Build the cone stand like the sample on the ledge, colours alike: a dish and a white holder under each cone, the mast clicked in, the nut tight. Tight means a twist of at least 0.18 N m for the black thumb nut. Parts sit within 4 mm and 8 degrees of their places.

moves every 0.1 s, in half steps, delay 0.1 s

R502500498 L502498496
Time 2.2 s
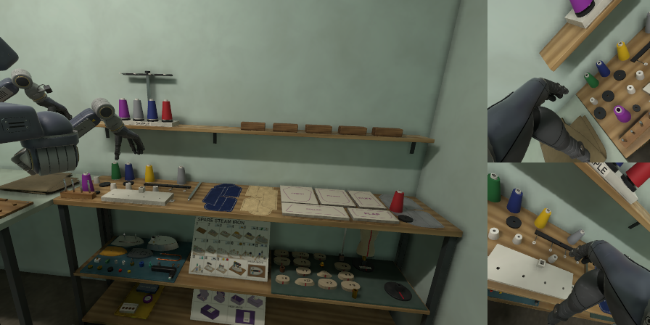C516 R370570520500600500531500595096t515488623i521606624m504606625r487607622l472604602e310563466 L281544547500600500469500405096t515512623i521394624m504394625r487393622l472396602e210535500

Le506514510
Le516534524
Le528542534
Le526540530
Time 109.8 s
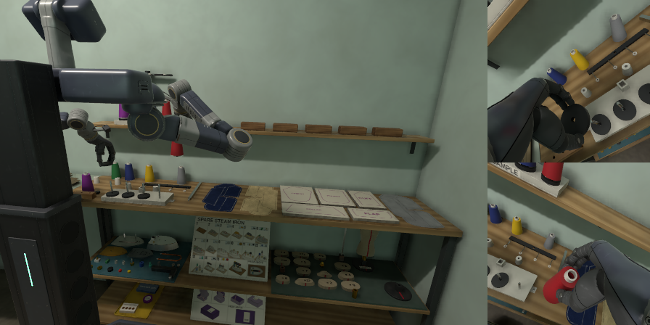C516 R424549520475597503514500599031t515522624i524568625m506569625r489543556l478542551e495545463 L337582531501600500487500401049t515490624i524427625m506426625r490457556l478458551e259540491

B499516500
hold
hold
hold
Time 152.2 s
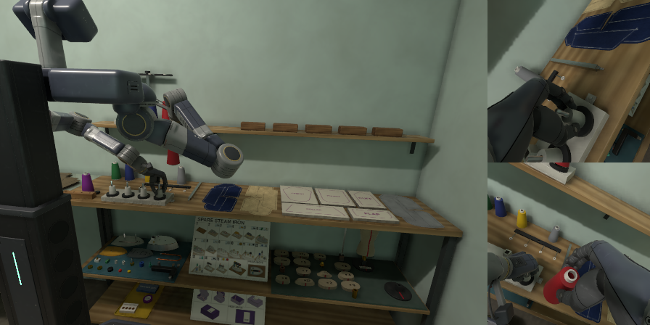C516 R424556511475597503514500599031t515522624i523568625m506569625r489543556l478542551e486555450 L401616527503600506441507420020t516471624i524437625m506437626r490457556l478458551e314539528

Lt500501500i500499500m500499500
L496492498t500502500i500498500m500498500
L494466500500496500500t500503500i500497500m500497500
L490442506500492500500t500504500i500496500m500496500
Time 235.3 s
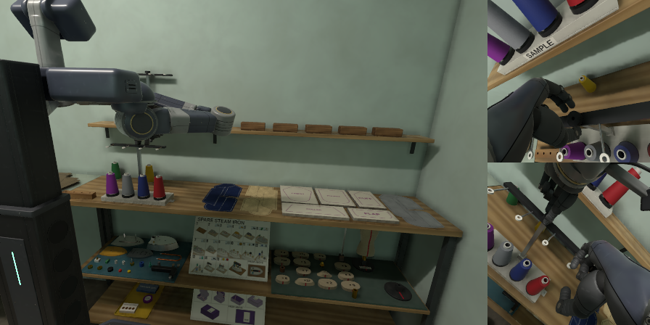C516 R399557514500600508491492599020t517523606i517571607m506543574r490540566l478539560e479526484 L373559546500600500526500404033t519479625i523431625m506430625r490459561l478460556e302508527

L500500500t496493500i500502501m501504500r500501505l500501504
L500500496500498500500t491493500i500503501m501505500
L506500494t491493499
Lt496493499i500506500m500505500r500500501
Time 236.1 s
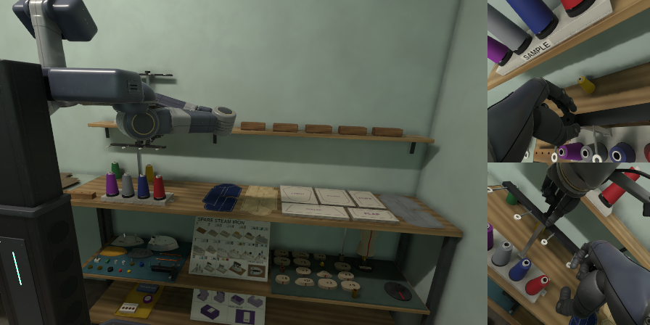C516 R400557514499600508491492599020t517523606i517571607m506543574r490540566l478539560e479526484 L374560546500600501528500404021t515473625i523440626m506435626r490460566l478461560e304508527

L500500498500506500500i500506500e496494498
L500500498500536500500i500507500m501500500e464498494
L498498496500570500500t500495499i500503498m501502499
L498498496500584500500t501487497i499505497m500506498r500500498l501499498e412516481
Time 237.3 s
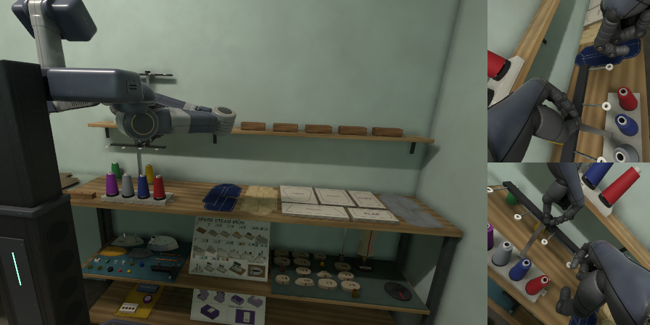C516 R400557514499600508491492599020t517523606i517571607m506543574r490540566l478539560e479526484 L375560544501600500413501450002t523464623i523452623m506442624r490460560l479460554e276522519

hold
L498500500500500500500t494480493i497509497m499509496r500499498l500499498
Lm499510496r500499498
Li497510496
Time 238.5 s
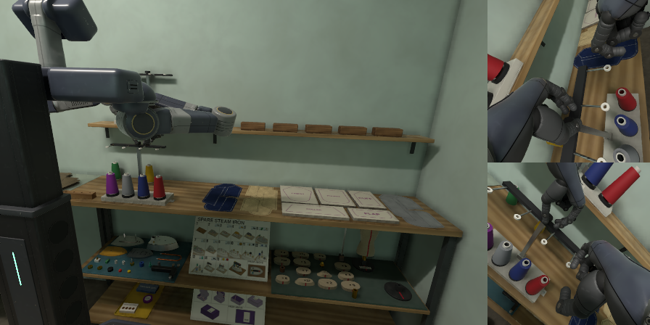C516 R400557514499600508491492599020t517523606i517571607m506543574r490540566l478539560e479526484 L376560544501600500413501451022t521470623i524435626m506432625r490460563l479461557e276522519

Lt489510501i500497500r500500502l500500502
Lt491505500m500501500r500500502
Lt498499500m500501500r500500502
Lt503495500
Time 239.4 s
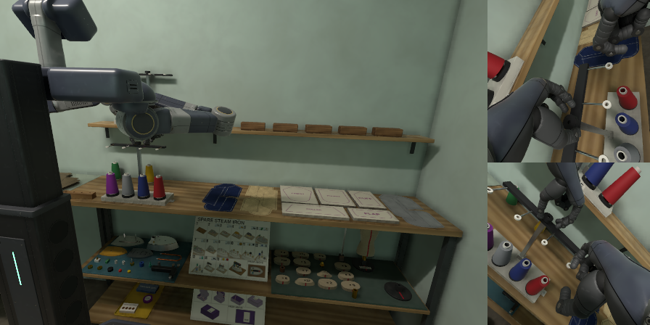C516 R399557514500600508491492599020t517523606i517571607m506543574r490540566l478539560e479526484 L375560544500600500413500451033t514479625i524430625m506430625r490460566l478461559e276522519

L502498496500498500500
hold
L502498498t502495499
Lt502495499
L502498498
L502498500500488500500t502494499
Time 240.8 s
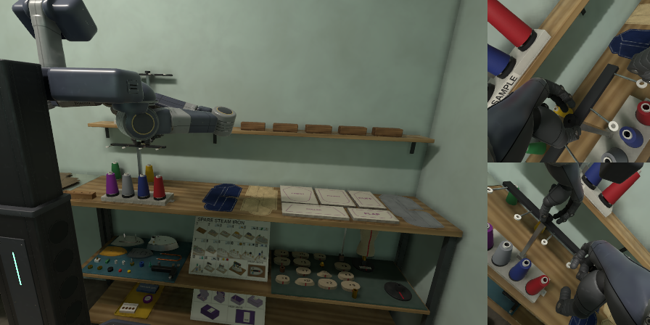C516 R400557514499600508491492599020t517523606i517571607m506543574r490540566l478539560e479526484 L375560545500600500449500414032t515477625i524430625m506430625r490460566l478461559e282512521

hold
Lt500497499i500505500m500504500
Lt500499500
Li500506500m500504500
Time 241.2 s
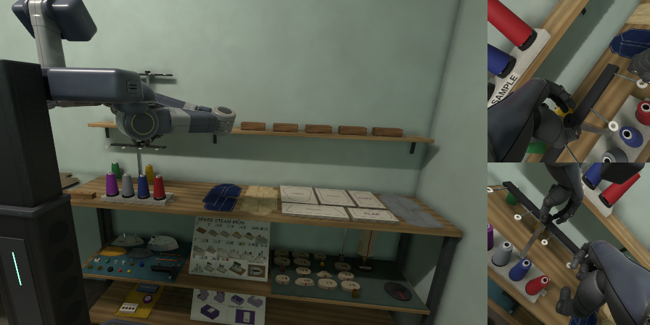C516 R400557514500600508491492599020t517523606i517571607m506543574r490540566l478539560e479526484 L375560545500600500450500414030t515477625i524432626m506432625r490460566l479461559e282512521

Lt500499500i500506500m500504500
Li500506500m500504501
Li499506500m500504501
Li499506500m500505500
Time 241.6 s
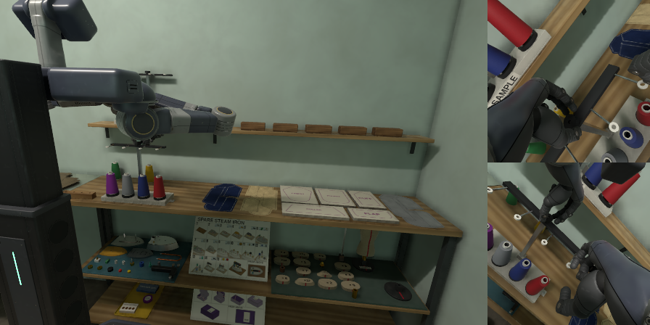C516 R400557514499600508491492599020t517523606i517571607m506543574r490540566l478539560e479526484 L375560546500600500450500413025t515478625i524440626m506437626r490460566l478461559e282512521

Li500506500m500506500
Li500506500m500506500
Lt500496499m500501499
Lt501487497i499503498m500504497r500500499
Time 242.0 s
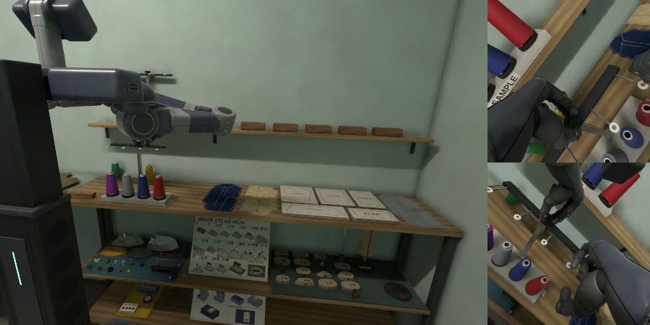C516 R400557514499600508491492599020t517523606i517571607m506543574r490540566l478539560e479526484 L375560546500600500450500413020t515479625i524446626m506442627r490460566l478461559e282512521

Lt502478494i498506496m500508495r500500497l501500497
Lt502472492i497510495m499512494
Lt501479495i498507497m499510496r500500497
Lt501482496m499509496r500500497l501500497
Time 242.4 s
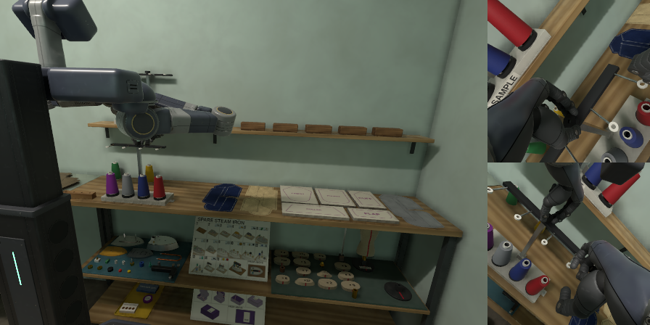C516 R400557514499600508491492599020t517523606i517571607m506543574r490540566l478539560e479526484 L375560545500600500450500414017t515476624i523447625m506441625r490460563l479461557e282512521

Lt501479495i499508497m500510496
Lt501480495i499507497r500500497
Lt501478494i499508497m500510495r500500497l500500498
Lt501475492i498509496m499512494l500500498
Lt501474492r500499497l500499498
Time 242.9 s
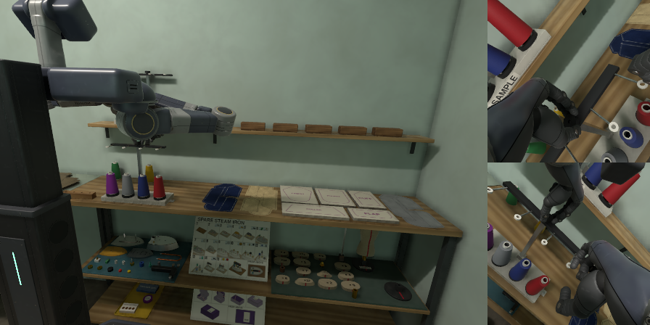C516 R400557514499600508491492599020t517523606i517571607m506543574r490540566l478539560e479526484 L375560545500600500450500413017t515476625i523447625m506441626r490460560l479461554e282512521

L500498498500512500500
L500498498500544500500l500499499
L500498498500570500500e464536486
L500498500500578498500r499499499l500499499
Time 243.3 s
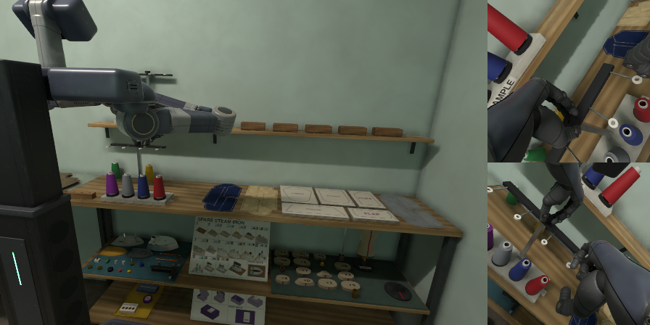C516 R400557514499600508491492599020t517523606i517571607m506543574r490540566l478539560e479526484 L375560545500600500438500422016t516475624i523447625m505442625r491459557l479460552e280515521

L500498500502580498500
L500498502502582498500
L502498504500570498500t496475492r500498499l500499500e516536508
L502498504500538498500
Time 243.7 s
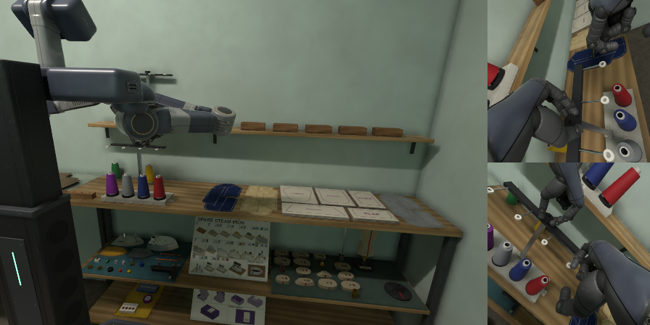C516 R399557514500600508491492599020t517523606i517571607m506543574r490540566l478539560e479526484 L375560545500600500407500462016t519476625i524447625m505443625r490459556l478459551e276525519

Lt492474492m500508496
hold
hold
L500500500500500500500t491474492
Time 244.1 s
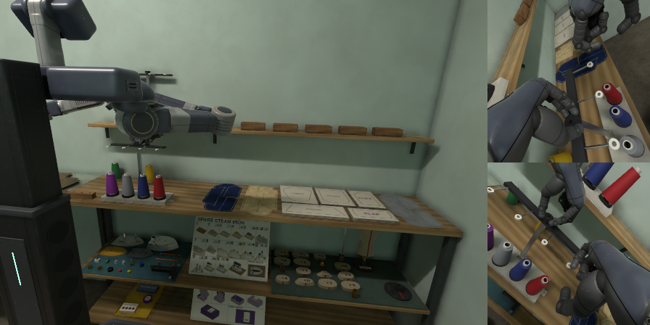C516 R399557514499600508491492599020t517523606i517571607m506543574r490540566l478539560e479526484 L375560544500600499401500486016t520476625i524447625m505444625r490457556l478458551e277527520

hold
hold
hold
Lt494482495i499506498m500507497
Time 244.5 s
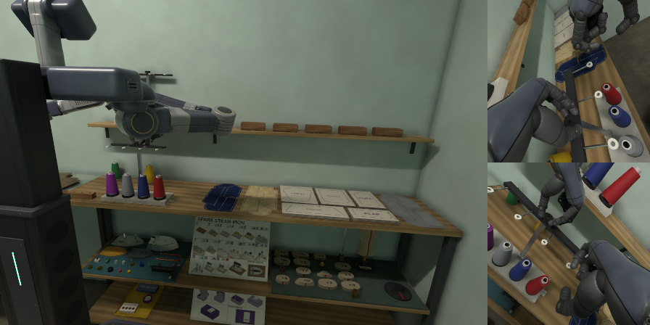C516 R399557514499600508491492599020t517523606i517571607m506543574r490540566l478539560e479526484 L375560544500600499401500486016t518476625i524447625m505443625r490457556l478458551e277527520

Lt498495499i500502499m500502499
Lt500501500i500499500m500499500
L502500502t500502500i500498500m500498500
Lt499503500i500496500m500496500
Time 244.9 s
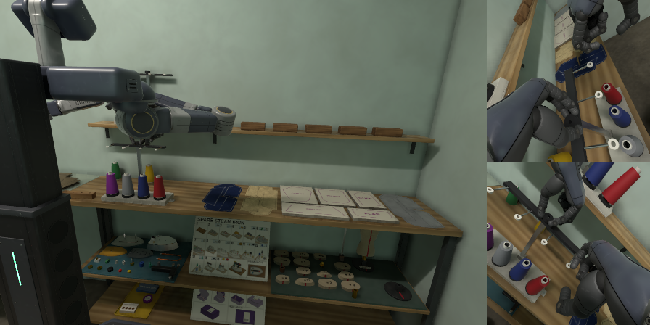C516 R399557514500600508491492599020t517523606i517571607m506543574r490540566l478539560e479526484 L375560544500600499401500486018t518477625i524446625m505442625r490457556l478458551e277527520

Lt498503499i500494500m500494500
Lt497504499i500486500m500490500r500501502l500500503
Lt496502499m501492500r500502506l501502505
Lt496500500r500502504l501503505
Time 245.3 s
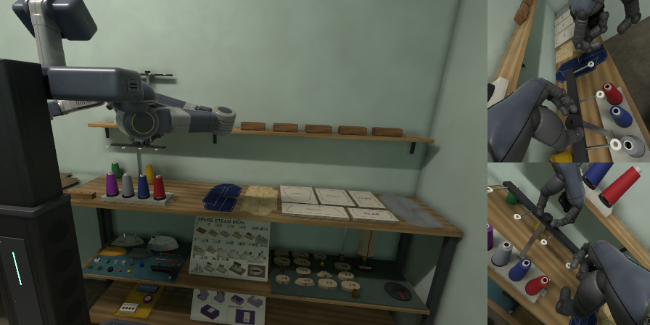C516 R400557514499600508491492599020t517523606i517571607m506543574r490540566l478539560e479526484 L375560545500600499401500486029t518482624i524439625m505436625r490457556l478458552e277527520

Lt498496500r500502506l501502504
Lt500495500r500501505l500500502
Lt500495500l500500502
Lt500495500l500500502
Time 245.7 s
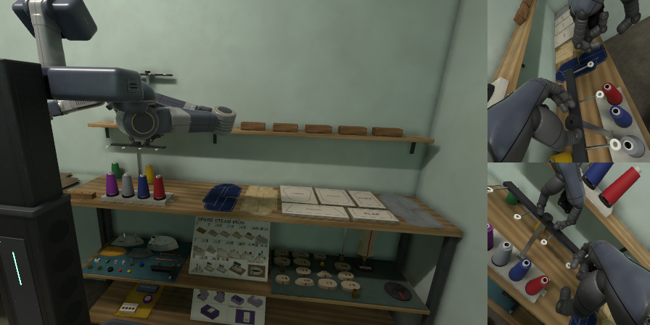C516 R400557514499600508491492599020t517523606i517571607m506543574r490540566l478539560e479526484 L375560545500600499401500486036t515481624i524431625m506431625r490460562l479461557e277527520

Lt500495500r500500501
Lt500495500r500500501
L502498498502492500500t500495500
L502498502502462500500t500494499
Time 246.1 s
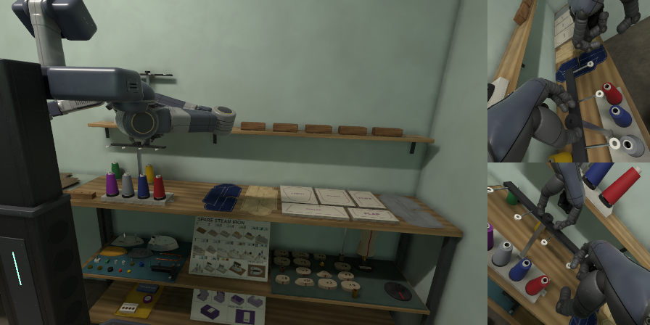C516 R399557514500600508491492599020t517523606i517571607m506543574r490540566l478539560e479526484 L375560545500600499401500485034t515479625i524431625m506431625r490460566l478461559e277527520

L502498504500432500500t500494499
L502498500500420500500t500493499e498444498
L504498498500416500500
L504498496500416500500t503494499
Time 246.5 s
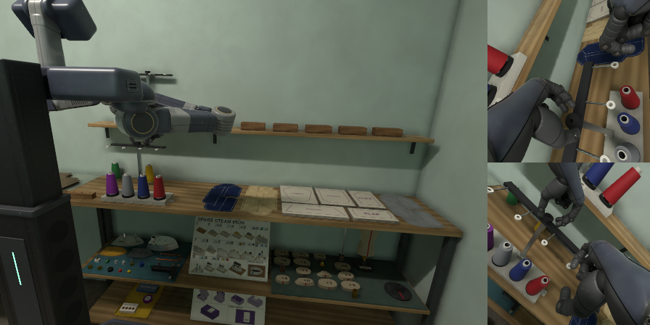C516 R399557514500600508491492599020t517523606i517571607m506543574r490540566l478539560e479526484 L374560546499600500420499440033t512478624i524431625m506431625r490460566l478461559e276519519

L504498496502416498500
L504498498502416500500t506494499e564456523
L504496500502422500500
L502496500502452500500t505495500
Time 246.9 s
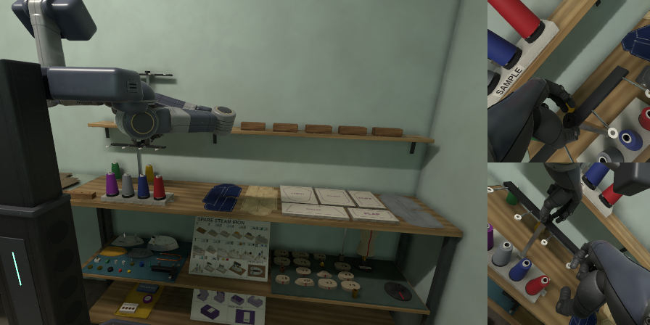C516 R399557514500600508491492599020t517523606i517571607m506543574r490540566l478539560e479526484 L375560545500600500469500405031t514476624i524431625m506431625r490460566l478461559e285509522

Lt503497500
Lt501499500
Lt500500501
Lt499501500
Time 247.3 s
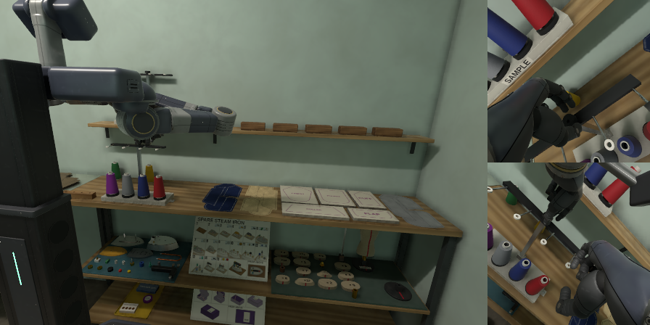C516 R400557514499600508491492599020t517523606i517571607m506543574r490540566l478539560e479526484 L375560546500600500483500402028t518473624i524431625m506431625r490460566l478461559e291507524

Lt498501500
Lt498502499
L498500498t497502500
hold
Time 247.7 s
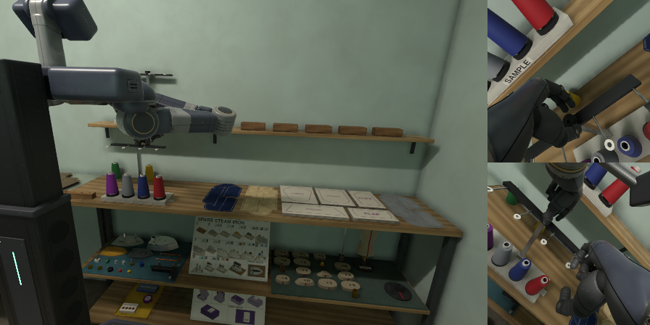C516 R400557514499600508491492599020t517523606i517571607m506543574r490540566l478539560e479526484 L375560546500600500483500402030t517475624i524431625m506431625r490460566l478461559e291507524

Lt498501500
hold
Lt500499500
Lt500495500i500504500m500504500
hold
Lt500501500m500505500
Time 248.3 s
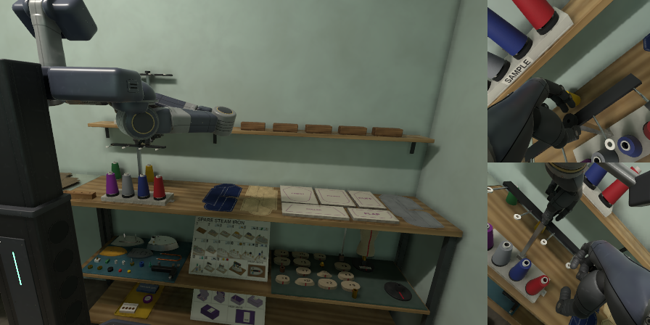C516 R400557514499600508491492599020t517523606i517571607m506543574r490540566l478539560e479526484 L375560546500600500483500402031t515476624i524431625m506431625r490460566l478461559e291507524

Lt500501500i500504500m500505500
Li500504500m500505500
Lm500505500
Li500504500m500499500
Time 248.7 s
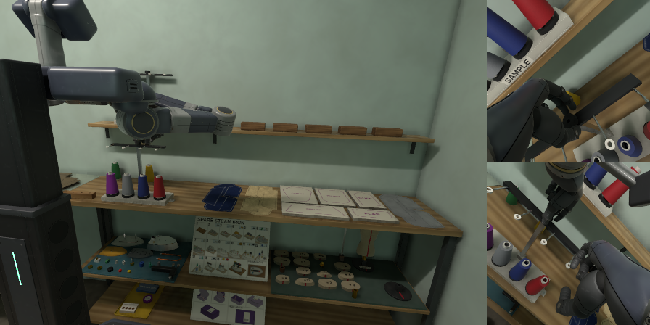C516 R400557514499600508491492599020t517523606i517571607m506543574r490540566l478539560e479526484 L375560546500600500483500402025t515476625i524436625m506437625r490460566l478461559e291507524

Li500504501m500499500
hold
Li500505500
L498500498i500507500
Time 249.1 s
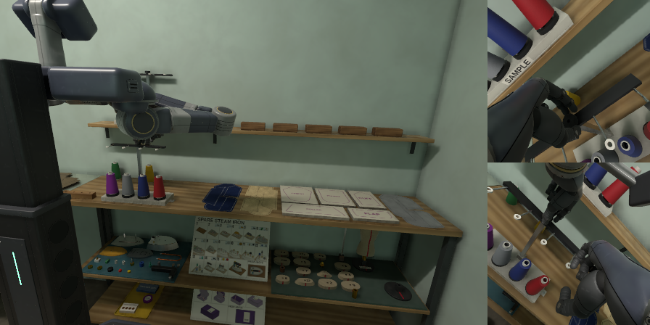C516 R400557514499600508491492599020t517523606i517571607m506543574r490540566l478539560e479526484 L375560546500600500483500402023t515476625i524440626m506437626r490460566l478461559e291507524

Li500507500
Lt500497500i499503500m500501500
Lt501488498i498503498m500505498r500500499l500500499
Lt501484496i498505496m500507497r500500497l501500497
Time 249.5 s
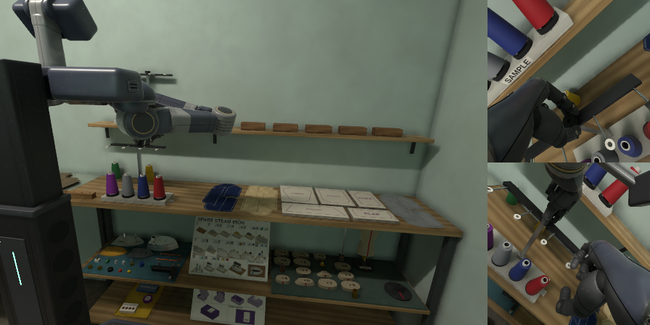C516 R400557514499600508491492599020t517523606i517571607m506543574r490540566l478539560e479526484 L375560546500600500483500402020t515476625i524447626m506437626r490460566l478461559e291507524

Lt501487497i499505497
Lt500486496i499506497m500507497r500500497
Lt500484496m499509497r500500497l501500498
Ll500500498
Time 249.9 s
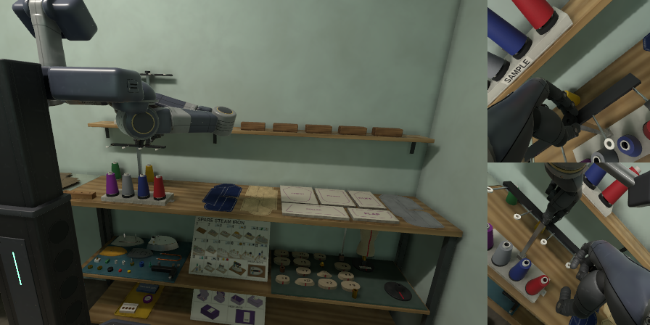C516 R400557514499600508491492599020t517523606i517571607m506543574r490540566l478539560e479526484 L375560545500600500482500402015t516473624i524448625m506437625r490460563l479461556e291507524

Lt501482495i498507498m499511496r500500497l500500498
Lt501479493i498508497m500512495r500500497l500500498
Lt501477493i498509497m500513495l500499498
L498498498500522500500t501476492m500513494r500499497l500499498
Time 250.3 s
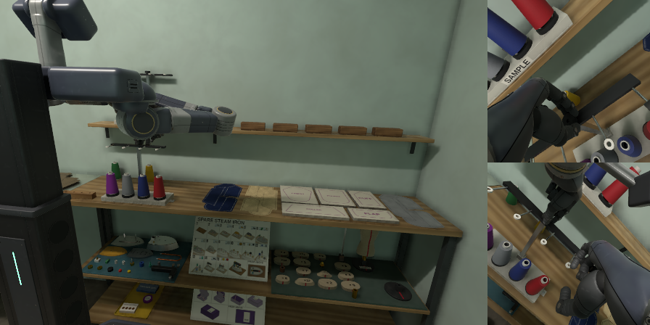C516 R400557514499600508491492599020t517523606i517571607m506543574r490540566l478539560e479526484 L375560546500600500482500402014t516472624i523449625m506438625r490460560l479460554e291507524

L498498498500556500500e448518484
L496498498500576500500l500499499
L496498500500582498500
L498498502500584498500t498477492r499499499l500499499e452546482
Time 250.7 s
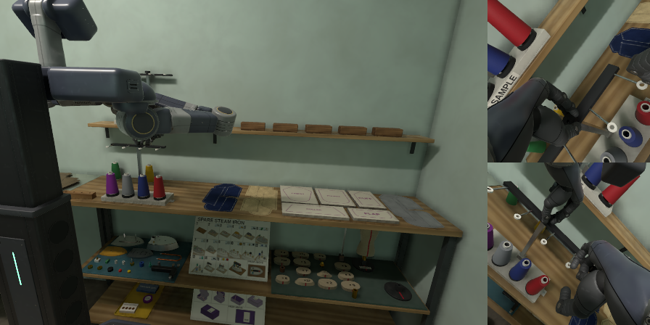C516 R400557514499600508491492599020t517523606i517571607m506543574r490540566l478539560e479526484 L375560545499600500450500413012t518472624i524450625m507439625r490459557l478459552e282511521

L498498504502584498500
L498498504502584498500t496476492m499510496r499498499
L498498506502584498500
L500498506502564498500t493476491i498507496m499508496
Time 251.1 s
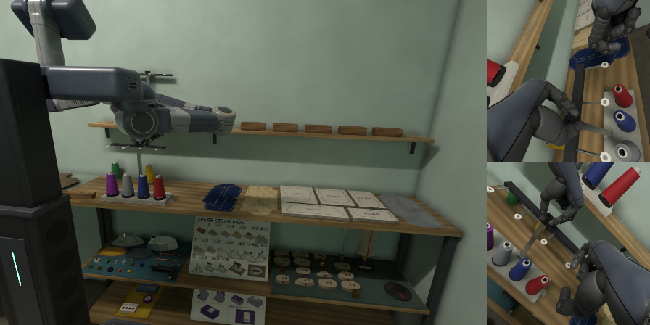C516 R400557514499600508491492599020t517523606i517571607m506543574r490540566l478539560e479526484 L375560544500600499406499466012t521472624i524449625m507441624r490458556l478458551e276521519

L500498508502530498500
Lt490476491
hold
L500500500500500500500t488477492
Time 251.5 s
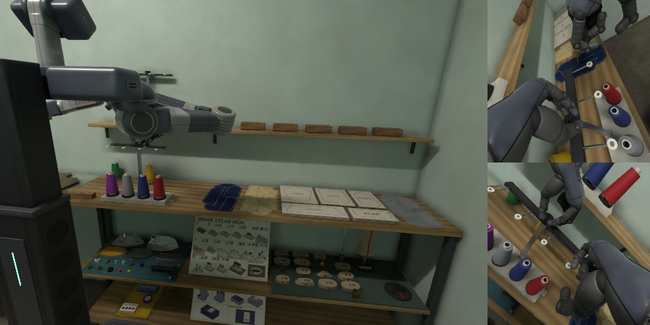C516 R399557514500600508491492599020t517523606i517571607m506543574r490540566l478539560e479526484 L374560544500600499401500486011t522471624i524448625m506441624r490457556l478458551e277527520

hold
hold
Lt489478491i498507497
hold
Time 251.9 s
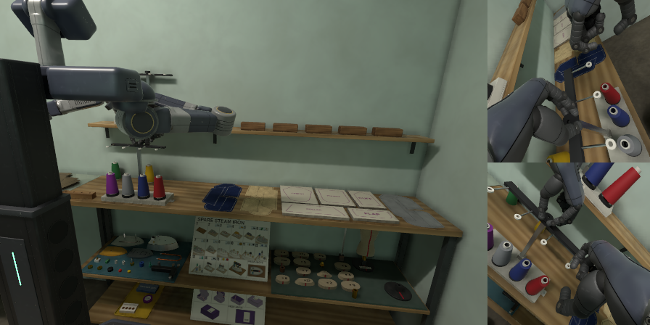C516 R399557514499600508491492599020t517523606i517571607m506543574r490540566l478539560e479526484 L374560543500600499401499486011t520471624i524449624m506441624r490457556l478458551e277527520

L500500500500500500500
hold
Lt490478492i498505499m500510496
L502498502
